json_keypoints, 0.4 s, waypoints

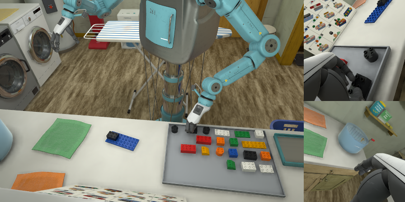R 476 -308 282, 0 0 -100, 100 0 0, 96, tips 15 -12 123, 21 106 124, 4 106 125. L 277 371 22, 0 0 -100, -99 -16 0, 9, tips 18 -30 106, 18 -63 108, 6 -44 74. Base. Camera 823 729 794, -48 -56 -68, -73 68 -5
{"right": {"points": [475.8, -308.3, 402.2, 417.8, -308.4, 282.2, 533.8, -308.3, 282.2], "thumb": [15.0, -12.0, 123.1], "index": [21.2, 105.6, 124.3], "middle": [4.0, 106.3, 125.3]}, "left": {"points": [276.6, 371.4, 141.6, 262.6, 368.8, 21.6, 291.3, 373.4, 21.7], "thumb": [17.7, -29.6, 106.5], "index": [17.6, -63.2, 108.1], "middle": [6.3, -44.0, 74.4]}, "base": [0.0, 0.0, 0.000]}

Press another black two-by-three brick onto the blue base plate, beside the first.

{"right": {"points": [476.0, -308.1, 402.2, 418.0, -308.3, 282.2, 534.0, -308.2, 282.2]}, "left": {"points": [293.1, 358.3, 171.6, 283.3, 357.7, 51.5, 303.1, 360.5, 51.6], "thumb": [18.0, -39.6, 102.5], "index": [19.7, -50.9, 103.1], "middle": [6.3, -44.1, 69.1]}, "base": [-0.1, 0.1, 0.000]}
